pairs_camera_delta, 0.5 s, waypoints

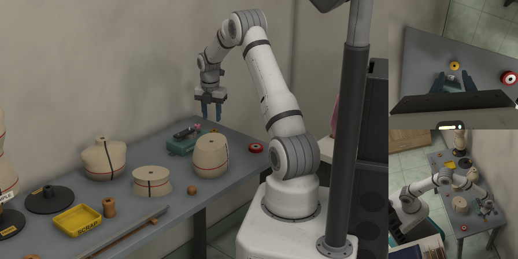R 65 -47 2103, 6 86 51, 92 15 -37, 42. Base. Camera 984, -2 -89 -45

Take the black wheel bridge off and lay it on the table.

position x=-62 y=-16 z=-78 rotation rx=+12.7 ry=+12.9 rz=-1.2 | base forward=+0 left=+0 turn_left=+0.0
